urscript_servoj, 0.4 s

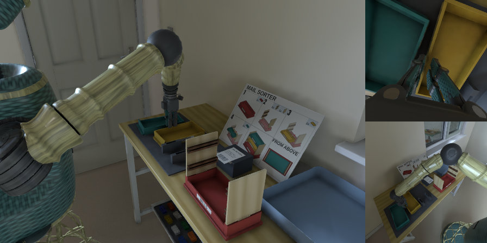R joints 116 -13 49 78 -47 -56 65, 713 290 866, 0 0 -100, 3 -100 0, 15. Torso joints 600. Camera 186 -883 1522, 40 80 -45, 89 -46 -1
servoj([2.0250, -0.2226, 0.8514, 1.3625, -0.8266, -0.9712, 1.1417])
rq_move(220)
set_torso([0.600])

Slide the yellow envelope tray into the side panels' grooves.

servoj([1.9917, -0.2368, 0.8306, 1.3562, -0.8590, -0.9413, 1.1519])
